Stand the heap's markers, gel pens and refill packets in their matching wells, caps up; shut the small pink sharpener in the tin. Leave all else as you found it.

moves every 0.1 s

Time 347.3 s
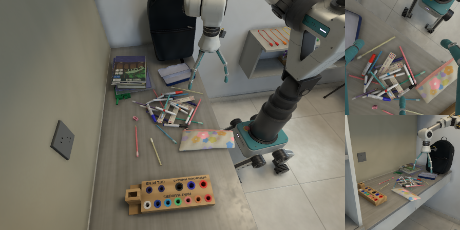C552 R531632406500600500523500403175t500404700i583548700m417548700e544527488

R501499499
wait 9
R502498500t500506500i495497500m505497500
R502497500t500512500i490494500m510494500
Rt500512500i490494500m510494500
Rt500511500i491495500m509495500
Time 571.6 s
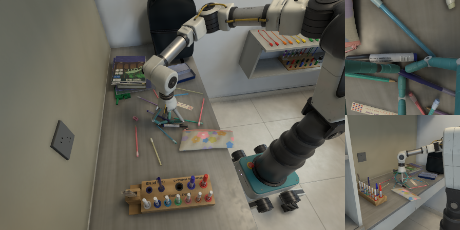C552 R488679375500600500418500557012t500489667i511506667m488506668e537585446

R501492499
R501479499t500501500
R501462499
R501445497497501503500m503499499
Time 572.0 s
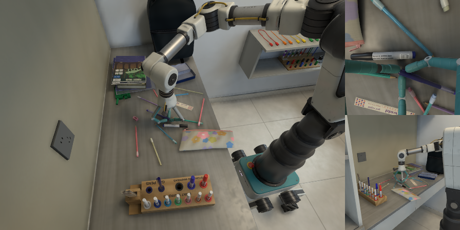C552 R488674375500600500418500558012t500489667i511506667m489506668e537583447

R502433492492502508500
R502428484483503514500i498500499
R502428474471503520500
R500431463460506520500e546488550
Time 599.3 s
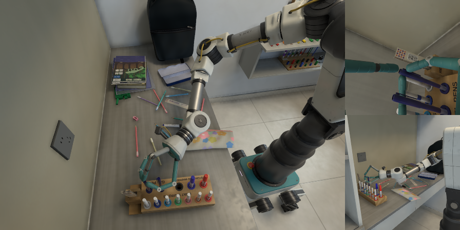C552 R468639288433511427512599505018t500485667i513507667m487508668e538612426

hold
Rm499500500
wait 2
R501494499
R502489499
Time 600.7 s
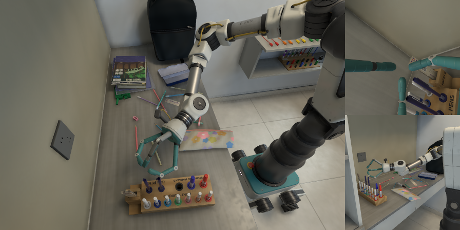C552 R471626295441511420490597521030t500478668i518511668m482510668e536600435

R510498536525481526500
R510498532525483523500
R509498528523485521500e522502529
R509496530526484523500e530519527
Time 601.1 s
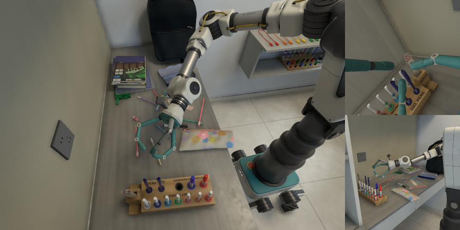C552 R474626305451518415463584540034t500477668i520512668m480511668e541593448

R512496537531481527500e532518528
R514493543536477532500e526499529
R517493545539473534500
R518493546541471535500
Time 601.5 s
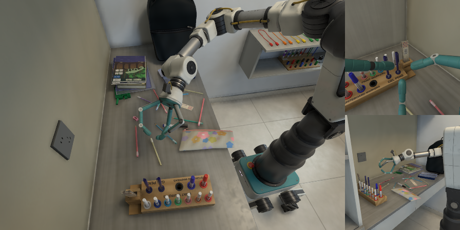C552 R479626320464540416425541552034t500477668i520512668m480511668e550594457

R517493547543470535500
R518494549544468534500
R518494550546467533500
R519500551548465530500
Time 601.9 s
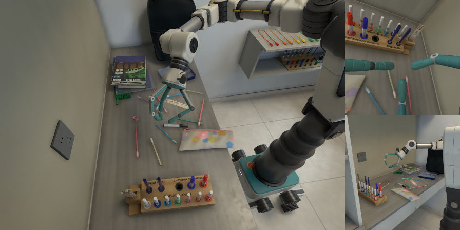C552 R485627338470567432405486527034t500477668i520512668m480511668e552582463

R519508552550464527500
R518524551551465519500
R517541549550467510500e480487484
R514556542546474496500e471496472
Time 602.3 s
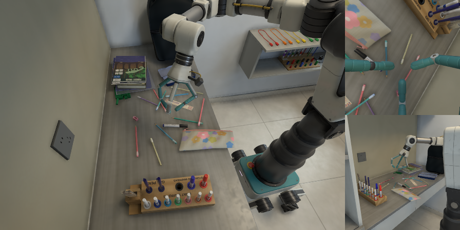C552 R491634354473588461409464481034t500477668i520512668m480511668e549575462

R510565535541484483500
R506567525532492479500
R504567517522495482500
R504557511512496488500
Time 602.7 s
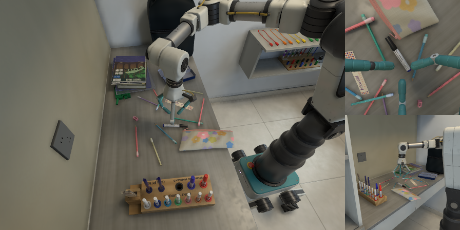C552 R495660367498600497410497457034t500477668i520512668m480511668e538578449

R503541506
R502523502
hold
hold
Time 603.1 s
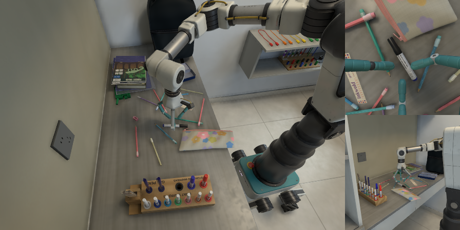C552 R495668368501600500411501455034t500477668i520512668m480511668e536582446

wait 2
R501502499
R502505499
R502511499
R502516499
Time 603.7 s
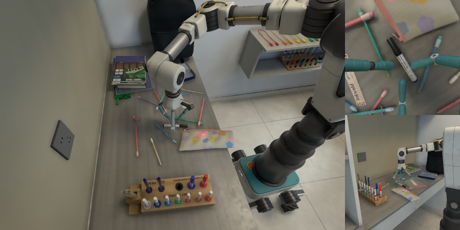C552 R495670368501600500411501455034t500477668i520512668m480511668e536583446

R502520499
R502521499
R501518499
R501512499
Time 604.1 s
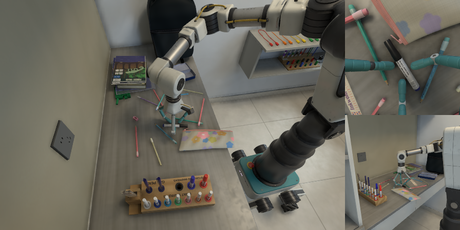C552 R496677368501600500411501455034t500477668i520512668m480511668e537586445

R501507500
hold
hold
R501499499t500503500i497498500m503499500
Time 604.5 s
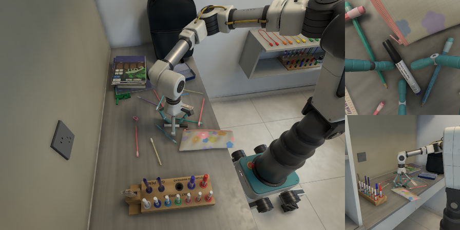C552 R496679368501600500411501455034t500477667i520512668m480511668e537587445

Rt500505500i495497500m505498500
hold
Rt500505501i495497500m505497500
Rt500505501i495497500m505497500
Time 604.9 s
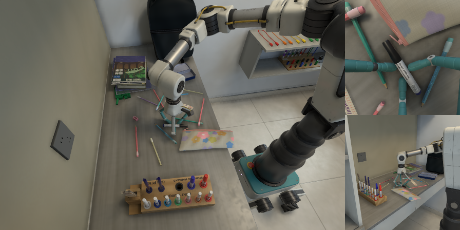C552 R496679368501600500410501455022t500482667i515509668m485509668e537587445

Rt500505500m505497500
Rt500501499i498499498m501500499
Rt500502497i495497496m503499497
Rt500502498
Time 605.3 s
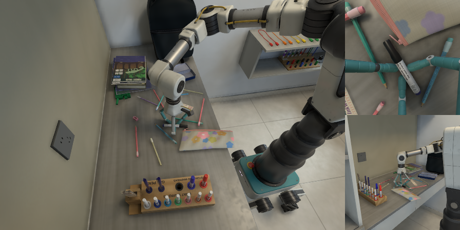C552 R496679368501600500410501455017t500485667i514508668m487507667e537587445

Rt500503499m504499498
Ri495497498m504500499
hold
hold
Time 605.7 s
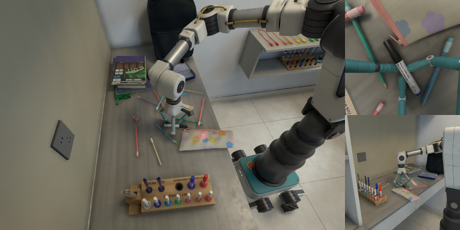C552 R496679368501600500411501455016t500486667i514508668m488506667e537587445

R499498500500501501500
R497498500500503501500
R493497500500505501500
R490497501500508501500
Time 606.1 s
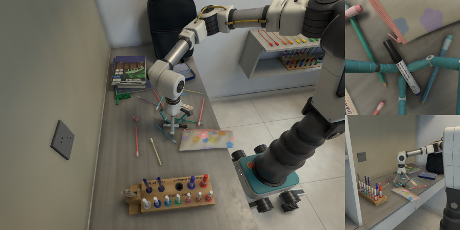C552 R494679368500600500409500458016t500486667i514508668m488506667e537587445

R488498500500509501500
R489499501500509501500
R492499500500506500500
R496500500500504500500t500501500i496497498m502501500
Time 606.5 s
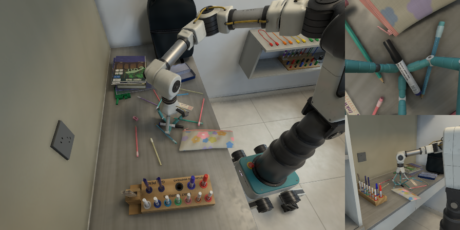C552 R491679369500600500406500466016t500486667i514508668m488506667e536587444

Ri499499499m501500500
R500499500t500499500i501500500m499500500
Ri501501500m499501500
Rt500498500i501501500m498501500
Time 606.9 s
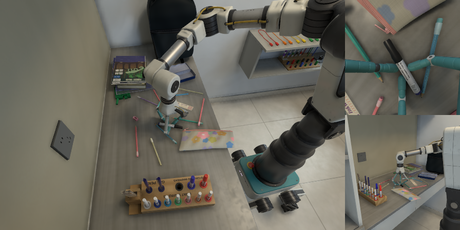C552 R490679369500600500405500468018t500486667i515509668m487506667e536587443

Rt500497500i502501500m498502500
R501499499t500494500i505503500m495503500
Rt500493500m494504500
hold
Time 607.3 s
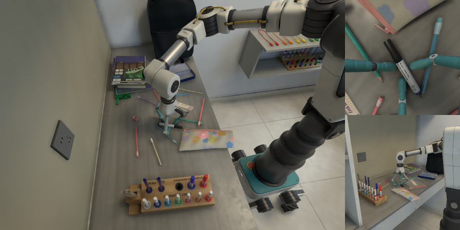C552 R490679369500600500405500468030t500479667i520512668m482510667e536587443

Rm497502500
Rt500499500
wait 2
R501495500
R501490500
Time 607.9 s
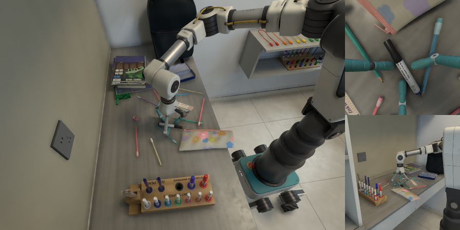C552 R490678369500600500405500468035t500476667i521512668m479512667e536587443

R501483499
R503477499500502500500
R509474497501509500500
R516474495501517500500
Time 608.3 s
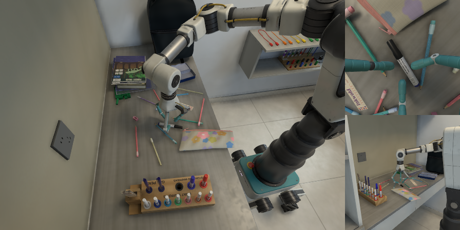C552 R491672369500600500404500473035t500476667i521512668m479512667e536585444

R523480492501526500500
R528488491500532500500t500502500i497498499m502499500
R529495491500533500500i497498498m503499499
R527499493500530500500t500508497i490494495m509495496
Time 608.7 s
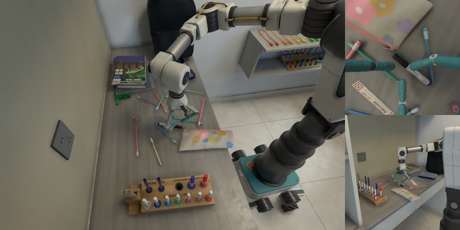C552 R499668366500600500400499507029t500479667i518510667m482511667e537584446

R519501495500521500500t500500501i500499500m501500500
R511501497500512500500t500506498i494496498m506496498
Rt500498502i503502503m497501503
R502499499500502500500t500499501m498501502
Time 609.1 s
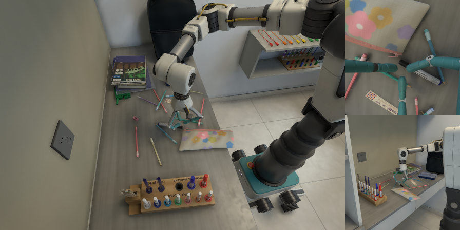C552 R503669365500600500402499521022t500482667i515508666m485508666e537585446

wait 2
R501499499
hold
R501500499
R501503499
R501508499
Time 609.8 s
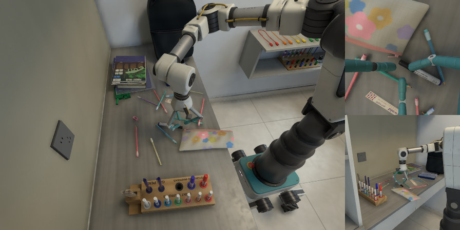C552 R503669365500600500402500522026t500480667i517510668m483510667e537585446

R501514499
R501519500
R501521500
R500519499
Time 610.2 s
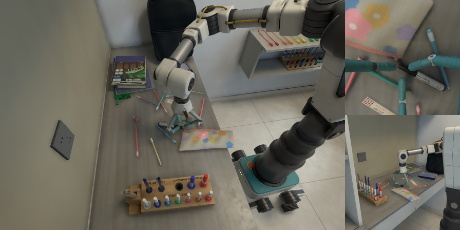C552 R503675365500600500402500522026t500480667i517510668m483510667e538588445

R501515499
R501510499
hold
hold
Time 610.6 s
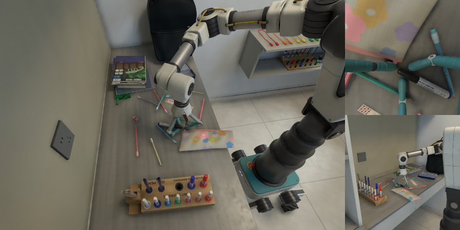C552 R503679365500600500402500522026t500481667i517510668m483510667e538589445

hold
Rt500504501i496497500m504498500
hold
Rt500504501i495497500m504498500
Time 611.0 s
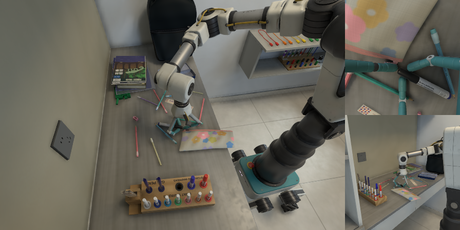C552 R503679365500600500402500522019t500484667i514508668m486508667e538589445

Rt500505500i495498500m504498500
Rt500505500i495498500m504498500
Rt500500501i499500499m501500499
Rt500501498i497498497m503498497
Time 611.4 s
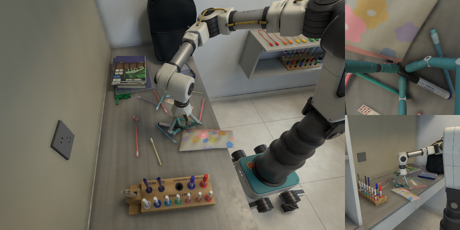C552 R503679365500600500402500522013t500488668i511506668m488507668e538589445

Rt500502498i496497497m504497497
Ri496498498m504498498
hold
hold
R501495500
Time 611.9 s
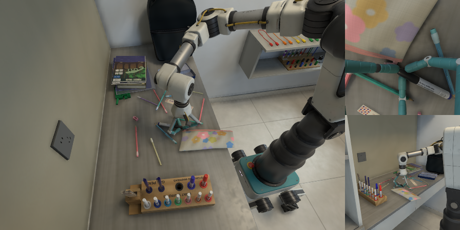C552 R503679365500600500402500522013t500488666i511506667m488507667e538590445

R501489500
R501474499
R501458498499500499500e498482505
R500444493496503498500e498478507
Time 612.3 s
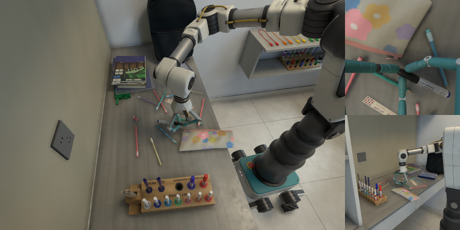C552 R503670365500600500402500522013t500488666i511506667m488507667e538587446

R499436487491506496500
R498433476482513492500
R496432464474519487500
R495435452466525481500
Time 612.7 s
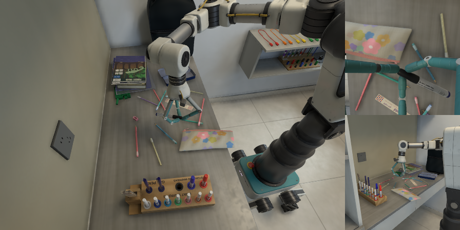C552 R502652357506598483406511532013t500488666i511506667m488507667e538581449

R494440444461528475500
R493455439459529469500
R493470437459528465500
R493487436460525461500
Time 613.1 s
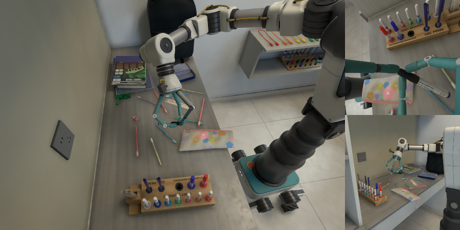C552 R501634335521576439429555544013t500488666i511506667m488507667e540588449

R493499435461521459500
R495508431463517457500
R497513428465513458500e513574446
R502515429471509463500
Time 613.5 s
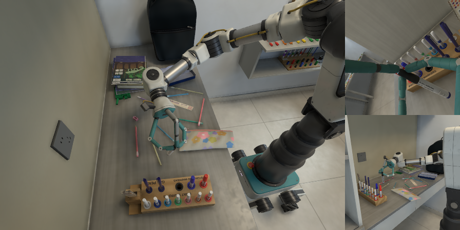C552 R499631308532524408478596518013t500488666i511506667m488507667e543610437

R505513436477506471500
R508510448485504481500
R509508460492502489500
R508505474
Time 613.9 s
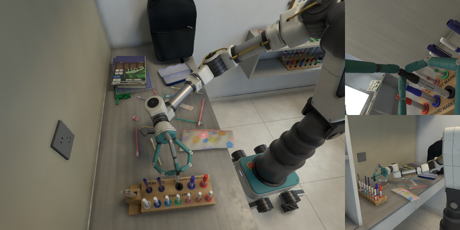C552 R500633291531501405500600501013t500488666i511506667m488507667e546625420

R506503484499501499500
R504501492
hold
R502499498
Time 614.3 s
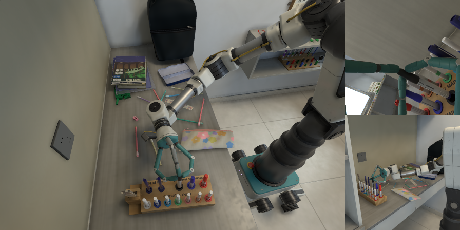C552 R501634288530500405501600501013t500488666i511506667m488507667e546626417

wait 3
R500500500
R500501501
R500502501
R501503501
